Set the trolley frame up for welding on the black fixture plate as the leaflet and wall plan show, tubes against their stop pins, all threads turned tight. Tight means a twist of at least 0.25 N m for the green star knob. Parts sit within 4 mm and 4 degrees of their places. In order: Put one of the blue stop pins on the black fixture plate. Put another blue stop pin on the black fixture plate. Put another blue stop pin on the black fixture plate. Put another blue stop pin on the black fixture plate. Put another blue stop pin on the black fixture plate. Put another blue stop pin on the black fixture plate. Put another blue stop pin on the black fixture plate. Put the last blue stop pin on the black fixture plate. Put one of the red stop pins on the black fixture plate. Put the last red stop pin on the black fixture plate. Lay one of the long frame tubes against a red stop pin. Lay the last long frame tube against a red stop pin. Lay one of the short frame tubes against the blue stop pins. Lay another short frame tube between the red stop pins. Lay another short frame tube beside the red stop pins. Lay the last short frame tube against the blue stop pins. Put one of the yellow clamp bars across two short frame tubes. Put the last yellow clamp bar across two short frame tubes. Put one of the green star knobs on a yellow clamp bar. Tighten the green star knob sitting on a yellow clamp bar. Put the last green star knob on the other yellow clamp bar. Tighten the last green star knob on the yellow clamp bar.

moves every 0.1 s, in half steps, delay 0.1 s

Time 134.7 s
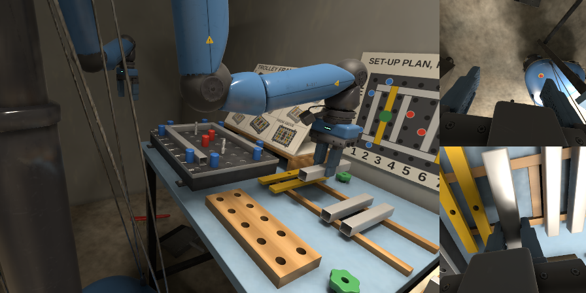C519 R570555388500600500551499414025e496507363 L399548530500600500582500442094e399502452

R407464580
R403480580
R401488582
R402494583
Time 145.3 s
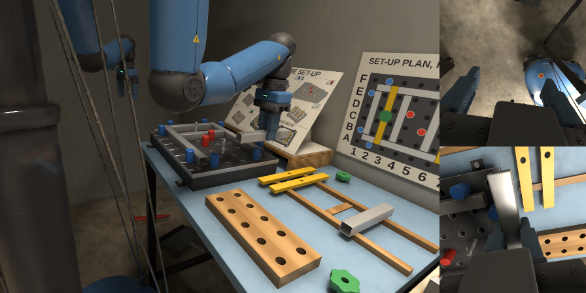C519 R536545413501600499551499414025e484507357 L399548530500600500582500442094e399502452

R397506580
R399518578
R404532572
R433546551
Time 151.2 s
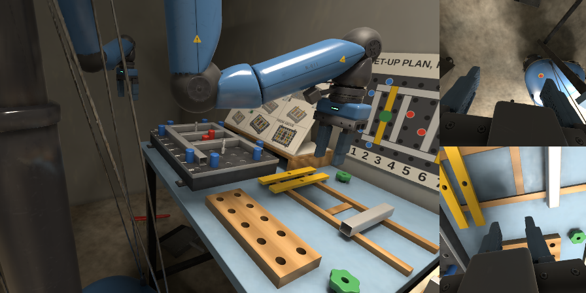C519 R572543370499600501552501414037e498506361 L399548530500600500582500442094e398502452

R559524438
R535530463
R515518484
hold
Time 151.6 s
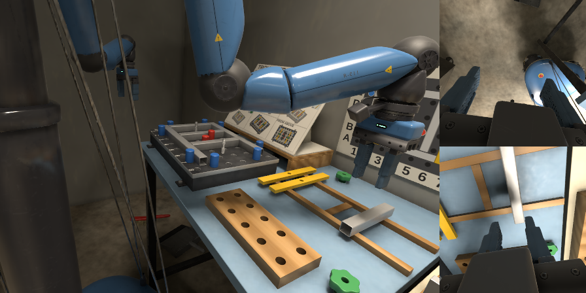C519 R583548358499600500551501414037e505505360 L399548530500600500582500442094e398502452

hold
hold
R515508507
R531522515
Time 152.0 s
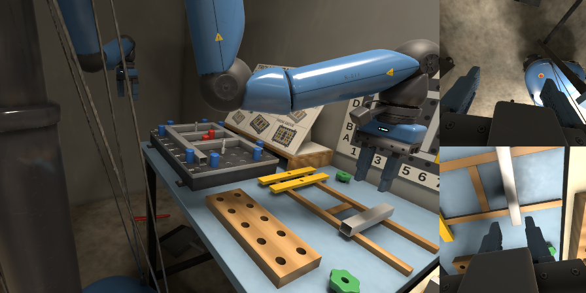C519 R583548358500600500551500414037e506505360 L399548530500600500582500442094e398502452

R537548517
R535570517
R522580514
R509580506
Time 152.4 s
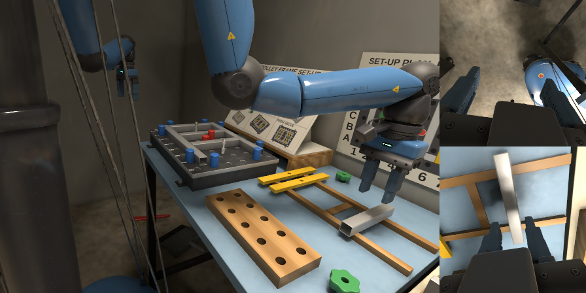C519 R590558361499600500551500414037e511504360 L399548530500600500582500442094e398502452

R500562500
R499540498
R499518498
R500504500
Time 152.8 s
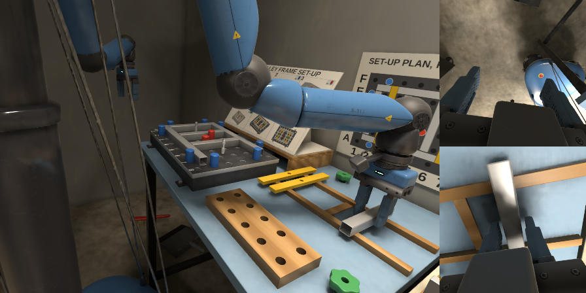C519 R592572362500600500551500414037e513503361 L399548530500600500582500442094e399502452

hold
hold
R500500500500502500477
hold
hold
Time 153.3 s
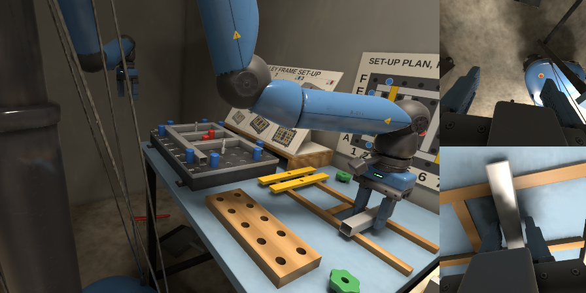C519 R592573362500600500551500414037e513503361 L399548530500600500582500442094e398502452

hold
hold
hold
R500496500
R500484500
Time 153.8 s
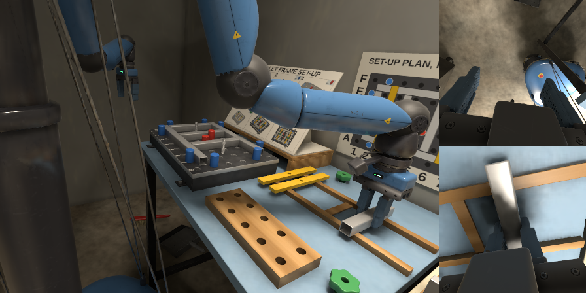C519 R592573362500600500551500414025e513503361 L399548530500600500582500442094e398502452

R498466501
R487440507
R471422518
R445422540
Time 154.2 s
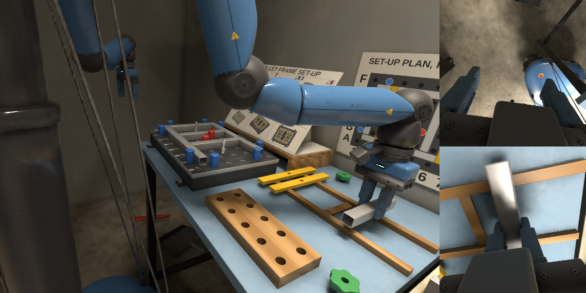C519 R591566363500600500551500414025e511504361 L399548530500600500582500442094e399502452

R417434560
R402456569
R395474574
R392486576
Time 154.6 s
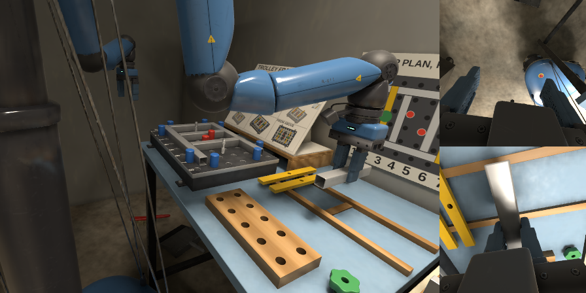C519 R575552375500600499551499414025e497507362 L399548530500600500582500442094e398502452

R392494576
R392498576
R392500576
R390500577
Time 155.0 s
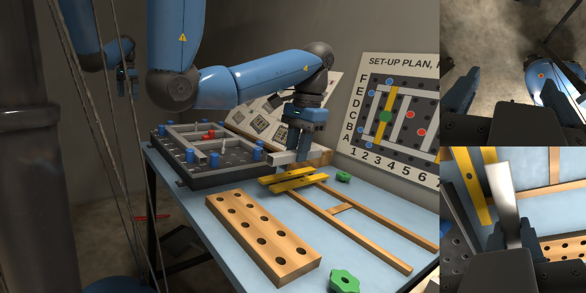C519 R551550391500600499551499414025e481507357 L399548530500600500582500442094e398502452

R390500577
R393502578
R397508572
R424524552
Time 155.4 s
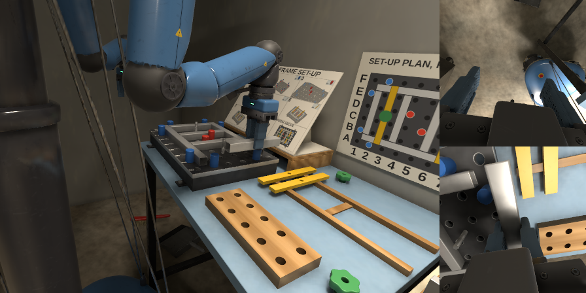C519 R527550408501600499551499414025e477506348 L399548530500600500582500442094e399502452

R456538532
R481528514
R495510504
hold
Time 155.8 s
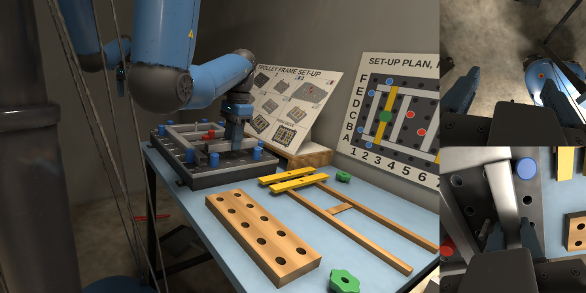C519 R516556416500600499551499414025e479506346 L399548530500600500582500442094e398502452

hold
hold
R500500500
R499504498502500499500
R500506497
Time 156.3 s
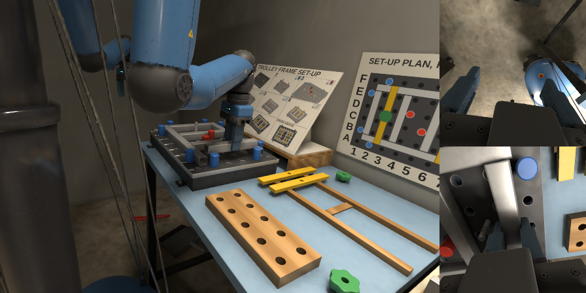C519 R516556416500600500551500414025e479506346 L399548530500600500582500442094e398502452

R500508497
R500510497
R500510497
R500508500
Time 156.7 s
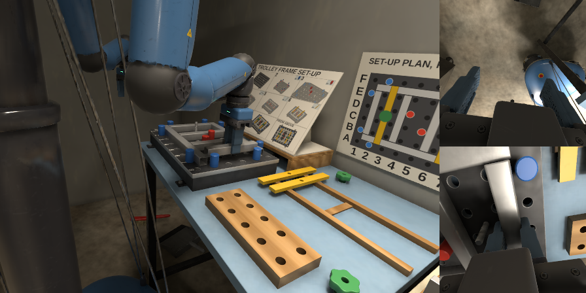C519 R516559416500600500551500414025e479506345 L399548530500600500582500442094e398502452

R500508500
R502508499
R500510497
R499510498
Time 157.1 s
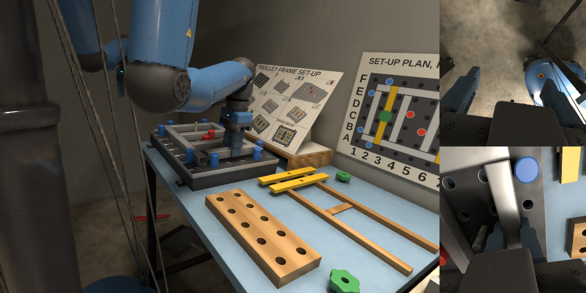C519 R516561415500600500551500414025e478506345 L399548530500600500582500442094e398502452

R499508498
R502504499
R502502496
R502502496
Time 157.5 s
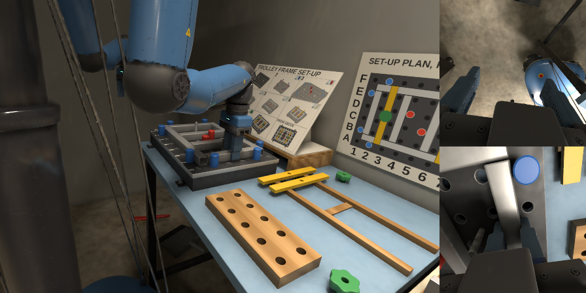C519 R516563415500600500551500414025e478506345 L399548530500600500582500442094e398502452

R502504496
hold
R502504499
hold
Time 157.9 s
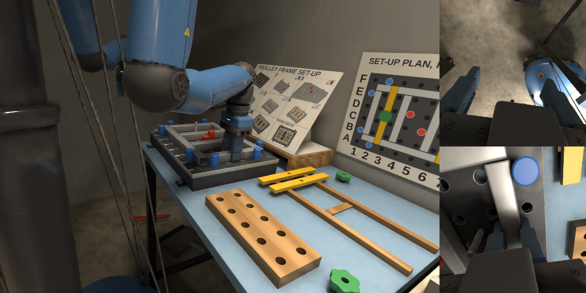C519 R516563415500600500551500414025e478506345 L399548530500600500582500442094e398502452

hold
R500498500500500500500
hold
hold
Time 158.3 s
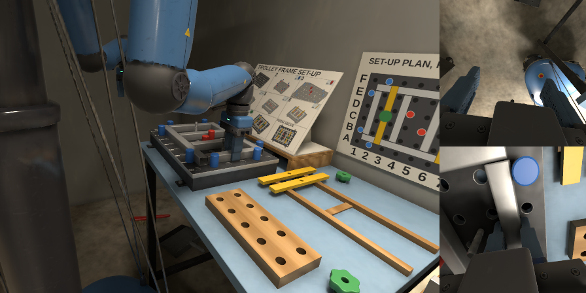C519 R516563415500600500551500414025e478506345 L399548530500600500582500442094e398502452

hold
R502498499500500500512
R502502499
R500504497
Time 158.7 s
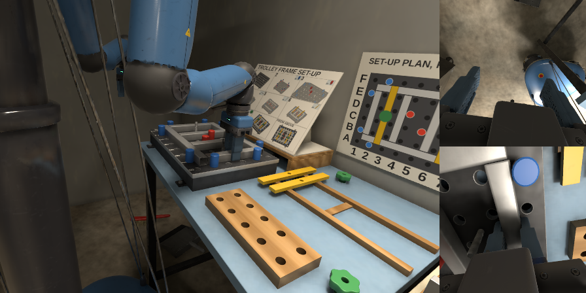C519 R516563415500600500551500414025e478506345 L399548530500600500582500442094e399502452

hold
hold
R502486499
R502464499
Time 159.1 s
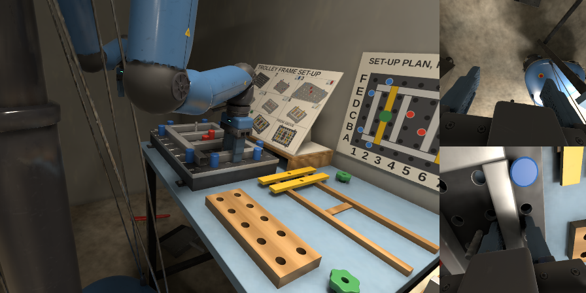C519 R517563415500600500551500414037e478506345 L399548530500600500582500442094e399502452

R520448508
R553442518
R582458522
R602484522
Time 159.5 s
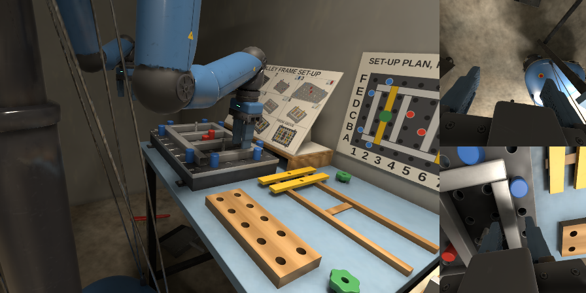C519 R524552417500600500551500414037e480506350 L398548530500600500582500442094e398502452

R611504511499500498500
R614514497
R604528484
R593546475
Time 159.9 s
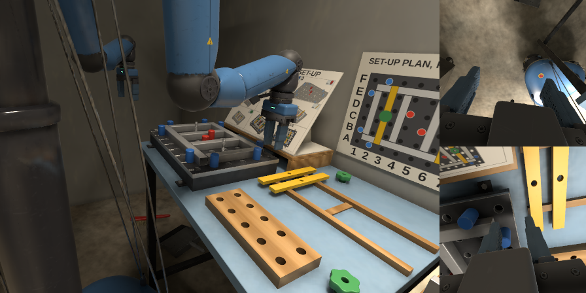C519 R549554418500600500551500414037e490507363 L399548530500600500582500442094e398502452

R568556478
R535556487
R513540493
R502516499
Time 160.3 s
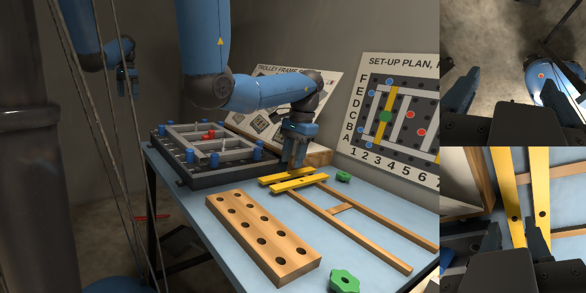C519 R561565414500600500551500414037e497506368 L399548530500600500582500442094e398502452

hold
hold
R499502498
R498518497
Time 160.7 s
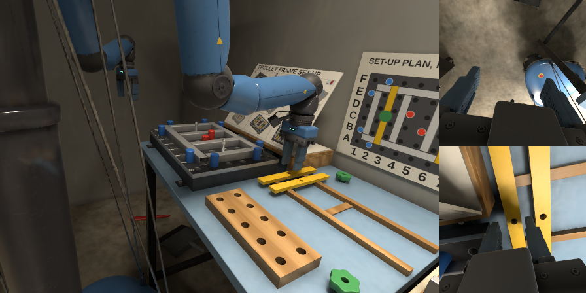C519 R561566414500600500551500414037e497506367 L399548530500600500582500442094e398502452

R496534495
R496540495
R498536497
R499520498
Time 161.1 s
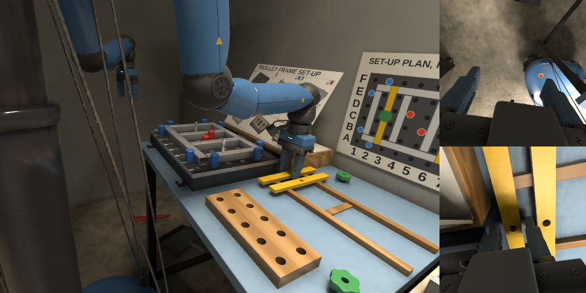C519 R561575413500600500551500414037e496506367 L399548530500600500582500442094e398502452

R500504500
hold
hold
R500500500500500500477
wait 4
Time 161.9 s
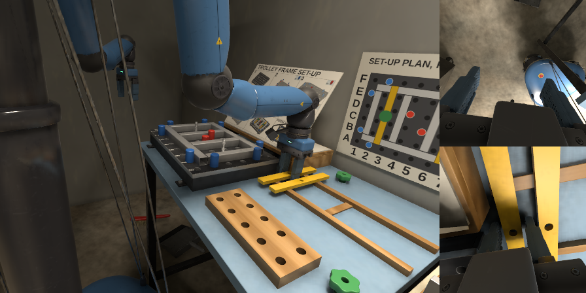C519 R561575414500600500551500414034e496506367 L399548530500600500582500442094e398502452

hold
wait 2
R500490500
R500476500
R491460487
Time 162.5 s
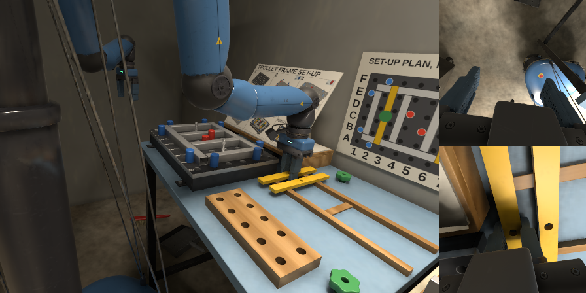C519 R561575413500600500551500414025e496506367 L399548530500600500582500442094e398502452

R470446462
R445436451
R422428460
R406426489
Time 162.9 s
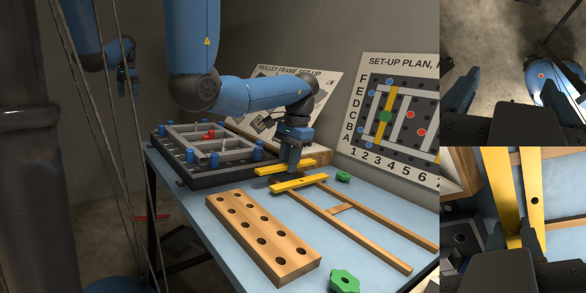C519 R555564407501600500551500414025e488507361 L399548530500600500582500442094e399502452

R400432526
R402446556
R409460579
R414470592
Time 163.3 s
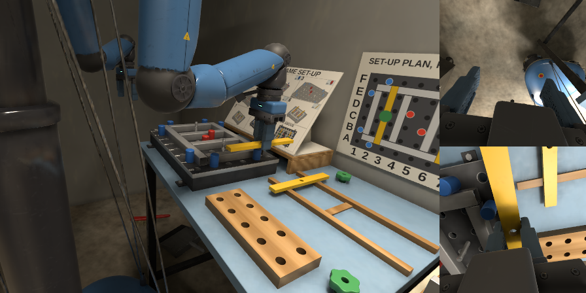C519 R533550411501600500551499414025e480507353 L399548530500600500582500442094e398502452

R416478598502500503500
R418484602
R420490605
R422496606
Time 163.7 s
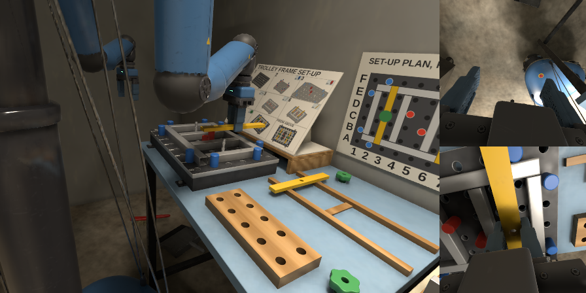C519 R515545431500600500551500414025e486507360 L399548530500600500582500442094e399502452

R420502608
R419510606
R417518600
R423522585
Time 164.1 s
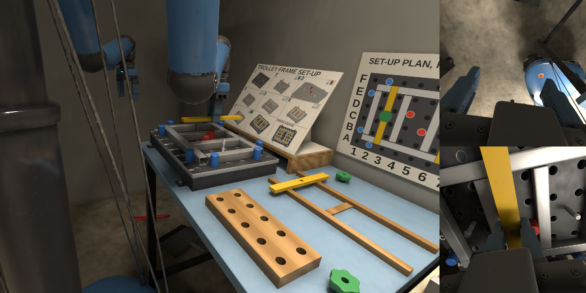C519 R498547454500600500551499414025e488506377 L399548530500600500582500442094e399502452

R439522562
R461514535
R483504515
hold
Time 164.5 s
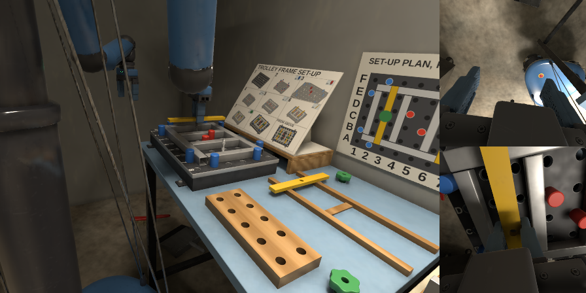C519 R485552468500600500551500414025e486503389 L399548530500600500582500442094e399502452

hold
hold
R498498501
R498502501
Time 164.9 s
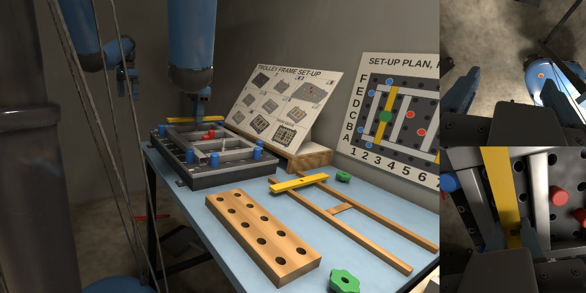C519 R484552468500600500551500414025e486503389 L399548530500600500582500442094e399502452

R498504501
R497506500
R499506498
R500508497
